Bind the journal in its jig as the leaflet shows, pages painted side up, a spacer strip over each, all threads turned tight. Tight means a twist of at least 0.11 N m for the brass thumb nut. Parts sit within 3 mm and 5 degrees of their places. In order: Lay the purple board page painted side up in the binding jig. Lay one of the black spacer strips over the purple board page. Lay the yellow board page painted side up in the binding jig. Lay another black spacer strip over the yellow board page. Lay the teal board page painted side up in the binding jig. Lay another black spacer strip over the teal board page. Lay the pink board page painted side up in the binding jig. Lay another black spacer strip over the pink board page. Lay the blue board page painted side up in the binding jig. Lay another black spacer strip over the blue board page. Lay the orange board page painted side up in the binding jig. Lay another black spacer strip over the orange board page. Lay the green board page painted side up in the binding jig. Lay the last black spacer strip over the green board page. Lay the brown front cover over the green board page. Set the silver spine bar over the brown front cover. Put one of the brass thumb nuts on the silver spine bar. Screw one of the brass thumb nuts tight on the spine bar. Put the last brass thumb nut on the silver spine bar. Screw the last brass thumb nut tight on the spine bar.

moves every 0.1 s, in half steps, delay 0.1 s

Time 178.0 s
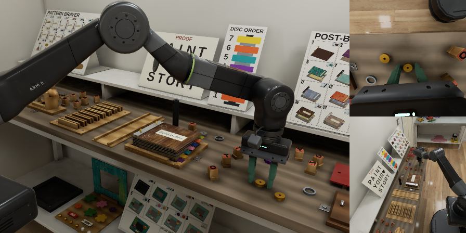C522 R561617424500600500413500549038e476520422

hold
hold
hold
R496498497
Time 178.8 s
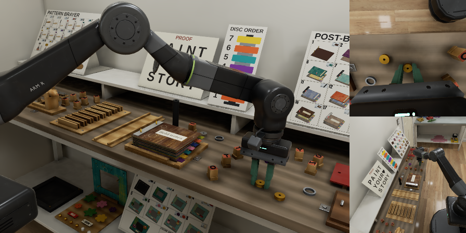C522 R561618423500600500413500549023e477521421

R498462500
R496432499
R491410502500496500500
R471408514500476500500
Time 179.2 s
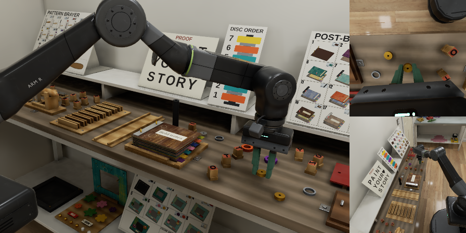C522 R561607423500600500413500549023e475517421

R443426531500452500500
R415458544500430500500
R399484553500416500500
R395496556500410500500
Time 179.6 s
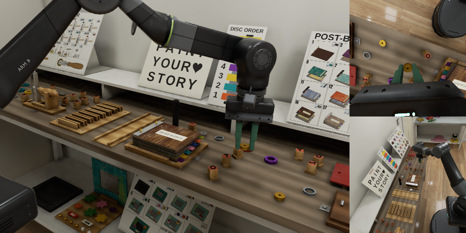C522 R547595431500600500400500509023e464501423

R395498556500408500500
R395498556500410502500
R395498556500410502500
R395498556500410500500
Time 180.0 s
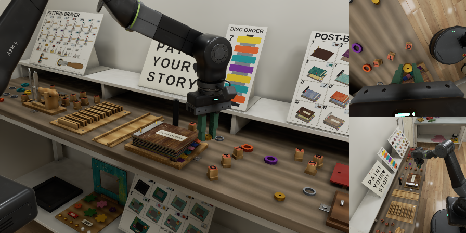C522 R524594444500600500418500443023e449488428

R395498554500410500500
R393496554500410500500
R395496556500410500500
R399498555500412500500
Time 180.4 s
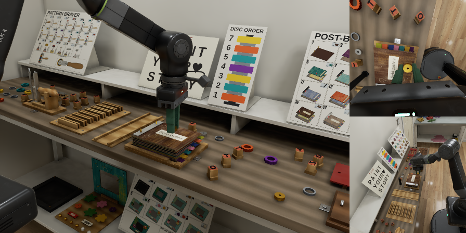C522 R501594456501600500474500403023e434479432

R404500552502418502500
R414500544502428502500
R427502536500438500500
R445512528500454500500
